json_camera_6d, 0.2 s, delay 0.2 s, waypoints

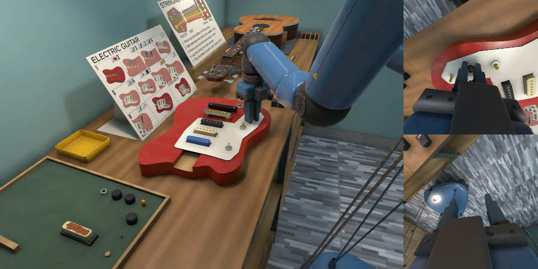R 495 -203 1018, 4 83 55, 75 -39 54, 60. L 158 -54 910, 4 83 55, -86 32 -41, 16. Base. Camera 529, -4 -83 -55
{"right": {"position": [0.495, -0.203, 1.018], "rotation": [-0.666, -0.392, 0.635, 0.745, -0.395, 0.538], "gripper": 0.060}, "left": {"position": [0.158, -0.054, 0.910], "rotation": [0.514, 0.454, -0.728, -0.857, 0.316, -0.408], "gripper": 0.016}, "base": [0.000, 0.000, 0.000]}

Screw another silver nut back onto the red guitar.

{"right": {"position": [0.495, -0.203, 1.019], "rotation": [-0.666, -0.392, 0.635, 0.745, -0.394, 0.538], "gripper": 0.060}, "left": {"position": [0.159, -0.054, 0.910], "rotation": [0.435, 0.480, -0.762, -0.900, 0.273, -0.341], "gripper": 0.027}, "base": [0.000, 0.001, 0.000]}
